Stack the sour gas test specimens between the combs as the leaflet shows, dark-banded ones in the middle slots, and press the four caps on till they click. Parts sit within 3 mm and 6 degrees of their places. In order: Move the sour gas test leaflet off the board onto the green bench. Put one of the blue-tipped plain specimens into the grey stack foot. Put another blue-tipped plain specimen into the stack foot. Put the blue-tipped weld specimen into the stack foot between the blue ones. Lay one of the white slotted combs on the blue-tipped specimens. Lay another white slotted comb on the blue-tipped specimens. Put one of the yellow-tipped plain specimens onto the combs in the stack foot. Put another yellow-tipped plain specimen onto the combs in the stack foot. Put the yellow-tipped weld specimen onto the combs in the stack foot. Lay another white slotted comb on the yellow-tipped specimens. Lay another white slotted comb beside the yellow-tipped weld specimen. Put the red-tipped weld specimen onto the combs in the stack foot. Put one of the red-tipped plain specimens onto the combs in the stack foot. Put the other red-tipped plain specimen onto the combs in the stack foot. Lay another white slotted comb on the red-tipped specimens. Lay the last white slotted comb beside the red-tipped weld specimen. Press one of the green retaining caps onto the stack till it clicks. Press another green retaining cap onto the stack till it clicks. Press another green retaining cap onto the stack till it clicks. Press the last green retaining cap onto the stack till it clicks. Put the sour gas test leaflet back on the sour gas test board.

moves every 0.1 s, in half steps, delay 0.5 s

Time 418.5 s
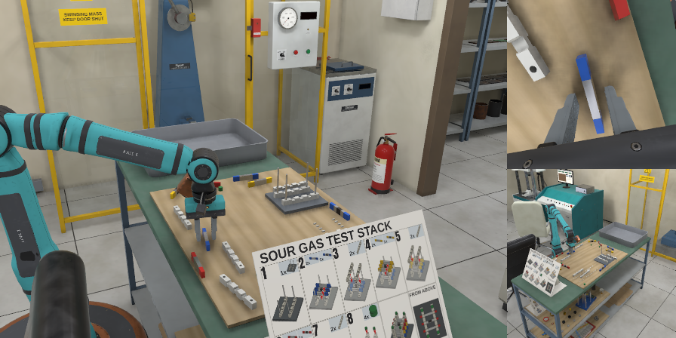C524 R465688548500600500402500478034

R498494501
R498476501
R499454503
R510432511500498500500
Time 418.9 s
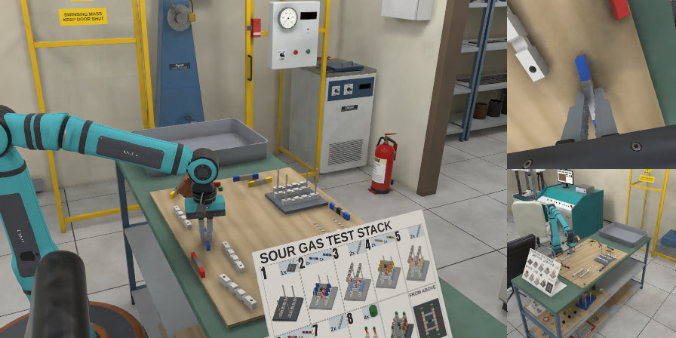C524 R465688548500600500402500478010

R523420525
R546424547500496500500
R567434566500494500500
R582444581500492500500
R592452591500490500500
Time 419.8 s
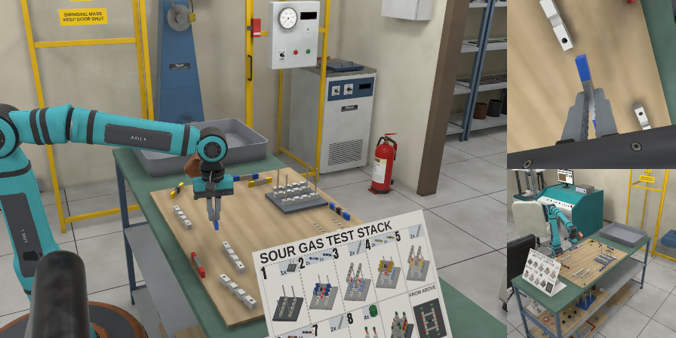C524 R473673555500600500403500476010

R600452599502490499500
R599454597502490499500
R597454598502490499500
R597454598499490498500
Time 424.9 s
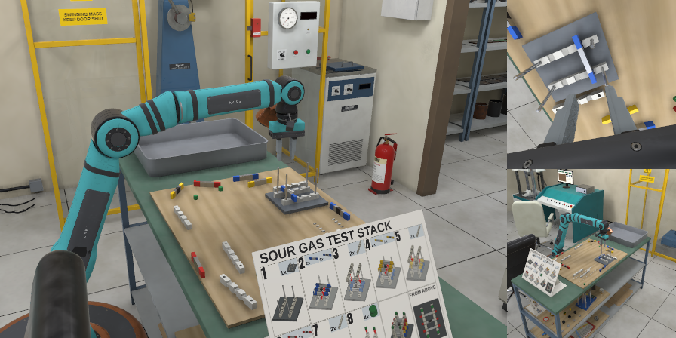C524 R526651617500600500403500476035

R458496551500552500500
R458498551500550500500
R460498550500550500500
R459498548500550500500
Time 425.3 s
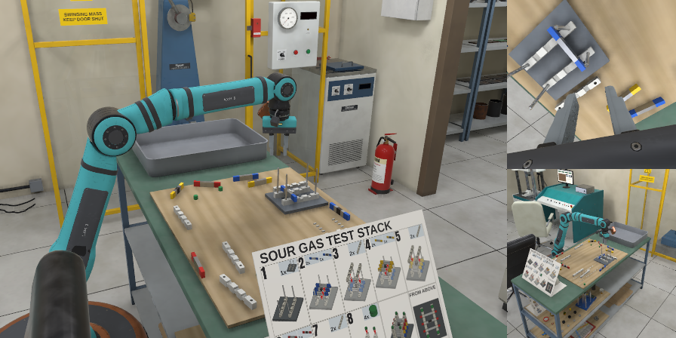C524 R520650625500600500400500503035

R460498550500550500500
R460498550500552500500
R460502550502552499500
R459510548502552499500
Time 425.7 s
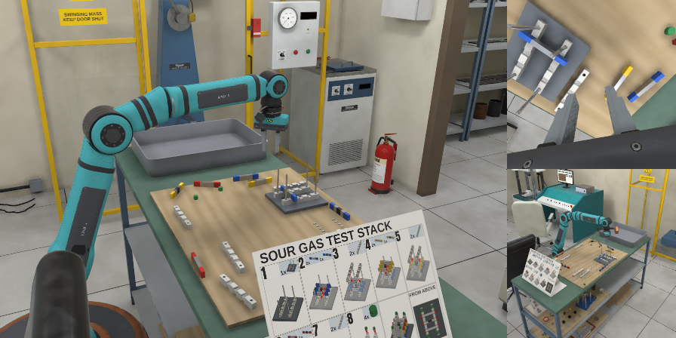C524 R514650633500600500405500531035

R459520548502550499500
R457532549500550500500
R457546549500550500500
R458560551500550500500
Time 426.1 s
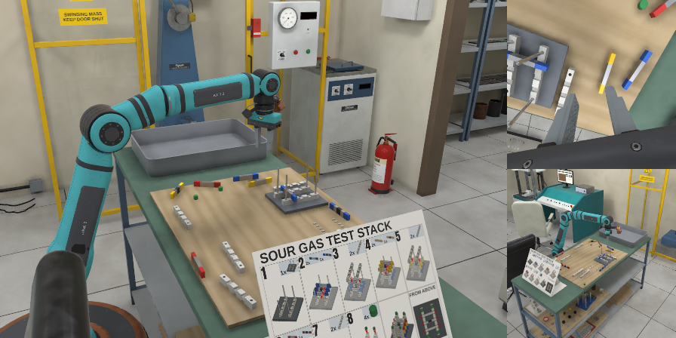C524 R508650641500600499417500556035

R460570550500550500500
R460578547500548500500
R463582544500546500500
R472576531502534499500
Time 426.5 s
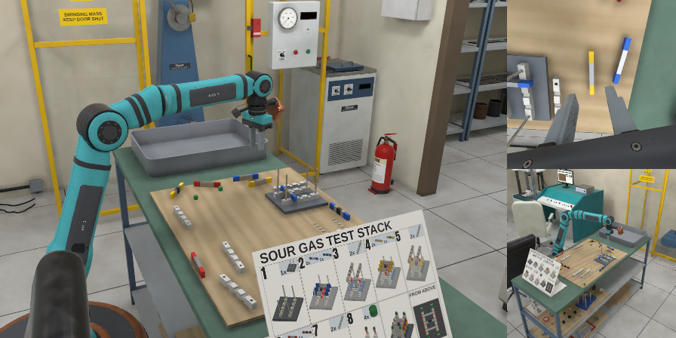C524 R502654649500600500436500577035

R481566520502522499500
R488544508
hold
hold
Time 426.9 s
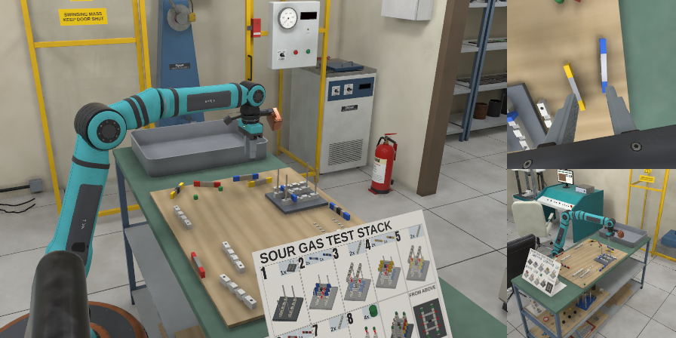C524 R496665656500600500459500591035

hold
hold
R496512502
R496526502
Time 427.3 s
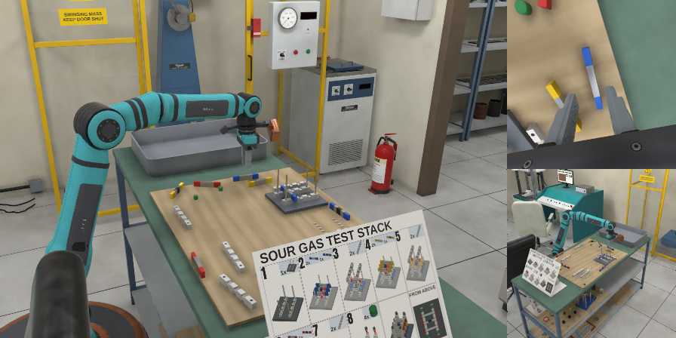C524 R493676660500600500471500596035

R495544503
R496554502497498499500
R496550500
R497542499
R497526499500500500500
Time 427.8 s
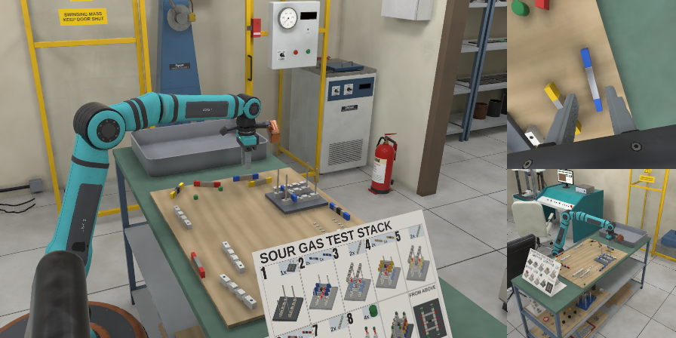C524 R493677660500600500471500596035

hold
hold
hold
R497498499500500500466
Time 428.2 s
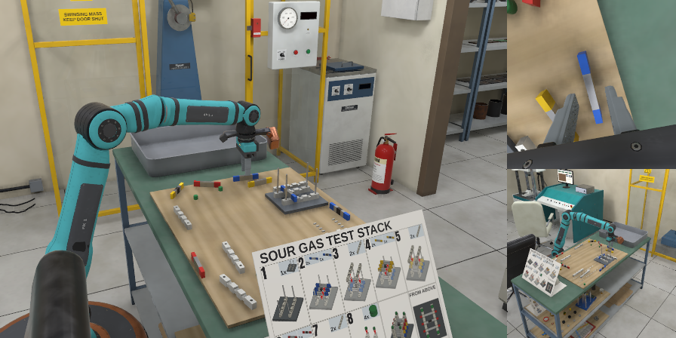C524 R493684660500600499470501595035

hold
R497496499
hold
R497492499
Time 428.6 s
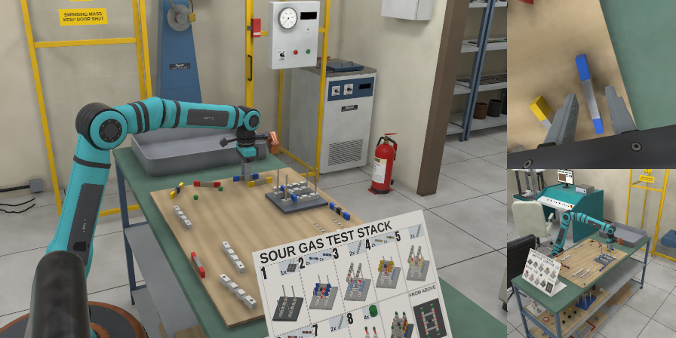C524 R493688660500600499470501595035

R497474499
R501448497502502499500
R508422489502510499500
R521404479502518499500
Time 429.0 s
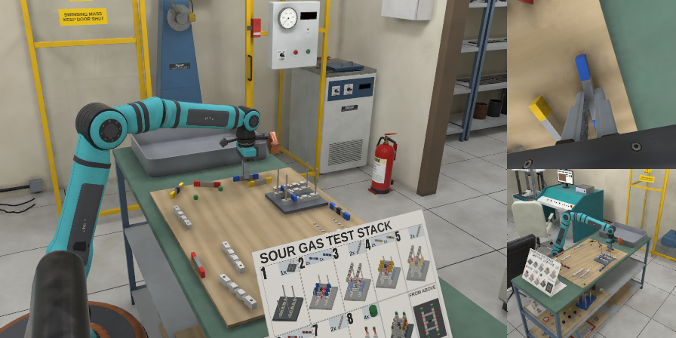C524 R493688660500600499470501595010

R536406468500532500500
R550416456500542500500
R558426450500548500500
R561432447500550500500
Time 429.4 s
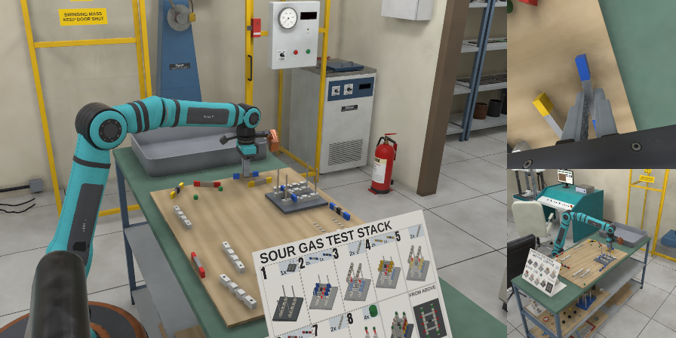C524 R493684660500600499471500596010

R563434446497552499500
R563434446497552499500
R563438446497552499500
R563442446500552500500
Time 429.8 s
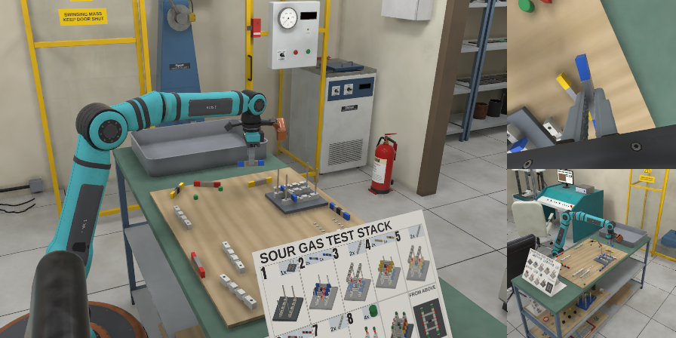C524 R499671655500600500487500599010

R563450446500552500500
R563460446500552500500
R563468446499552498500
R563476446499552498500
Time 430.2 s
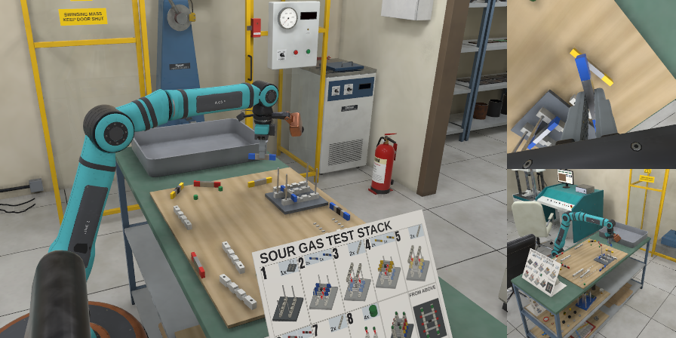C524 R509661647500600500515500599010

R563484446499552498500
R563490446500552500500
R564494443500552500500
R562496444500552500500
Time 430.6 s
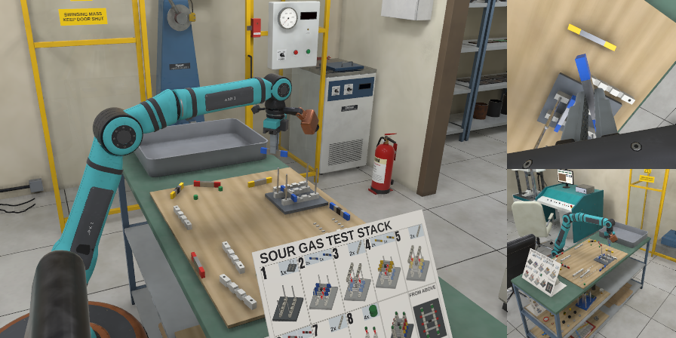C524 R520654639499600500543500590010

R563504446498552501500
R558512450498548501500
R552542456500542500500
R540572463500534500500
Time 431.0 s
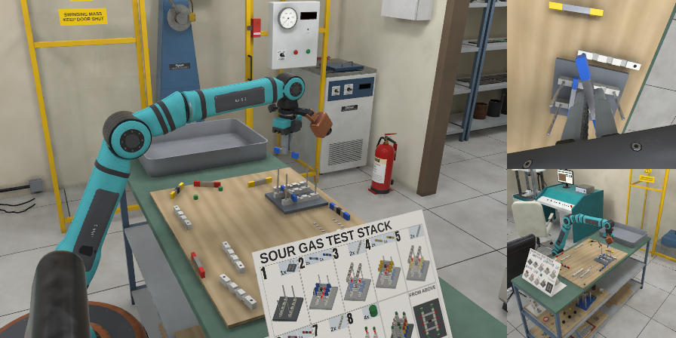C524 R530651631500600500566500575010

R526602475499524498500
R513616485
R504608494499506498500
R498586496
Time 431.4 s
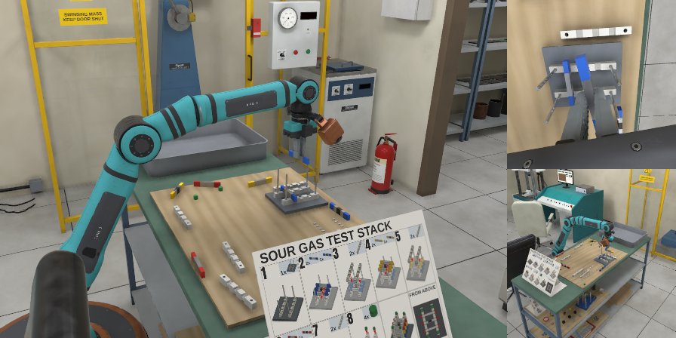C524 R540653623499600500584501554010

R497552499
R497524499
hold
hold
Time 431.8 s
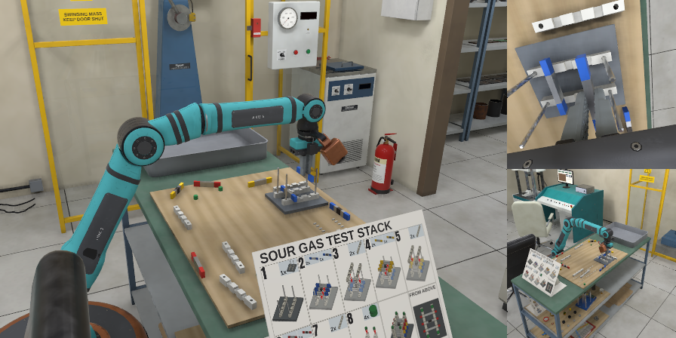C524 R545669619499600500591501542010

hold
hold
R497498499
R497500499
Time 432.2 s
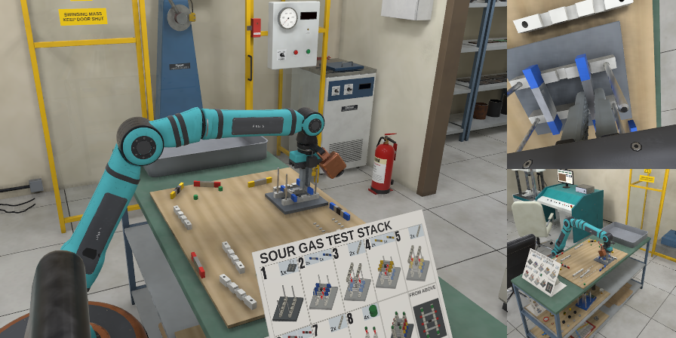C524 R545678619500600500591500542010

R497504499
R497508499
R497510499
R497510499
R497506499
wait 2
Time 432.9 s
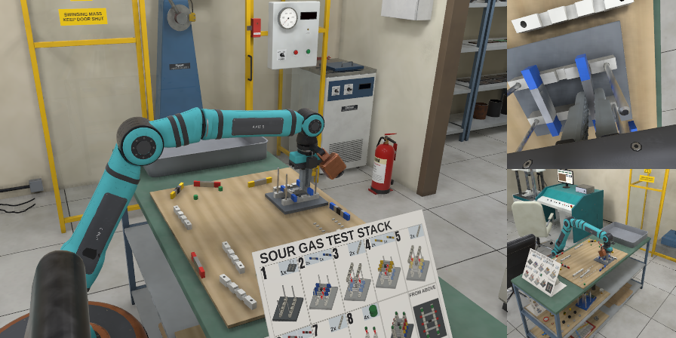C524 R545679619500600500591500542010

hold
hold
R497498499500500500512
hold
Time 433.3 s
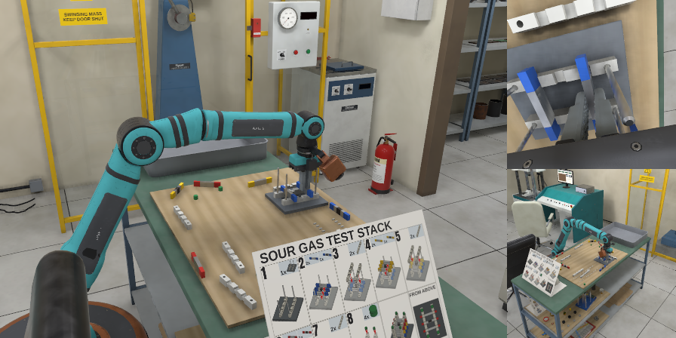C524 R545681619500600500591500542010

hold
hold
R499486498
R499466498
R497436499
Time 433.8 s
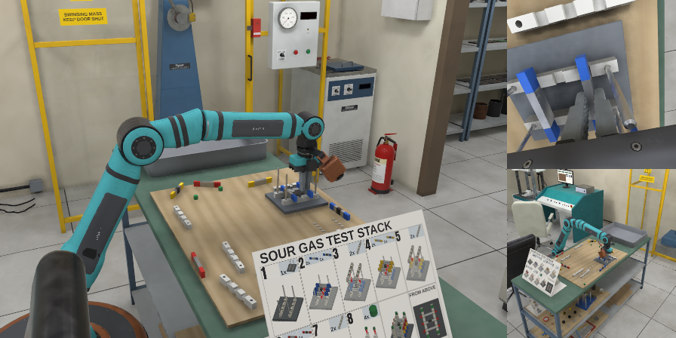C524 R545681619500600500591500542018

R497406499
R499386498502500499513
R504378494
R512386483
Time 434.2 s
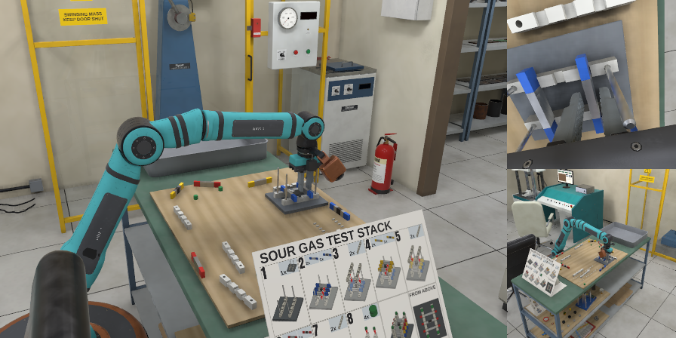C524 R545680619500600500591501542022

R526400470500498500500
R544424453
R563452432
R577484419500496500500
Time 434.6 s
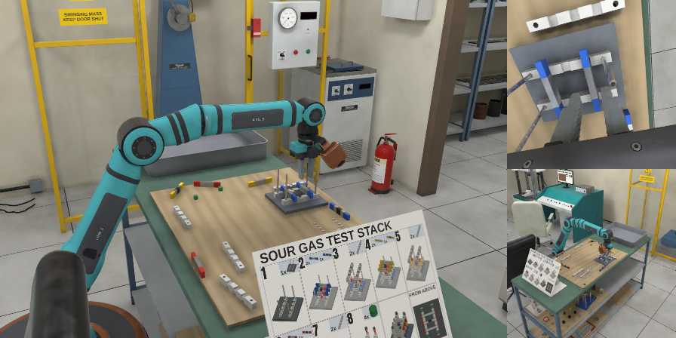C524 R545667619500600500591500542034

R584514411
R581544415500496500500
R573568421
R561588433
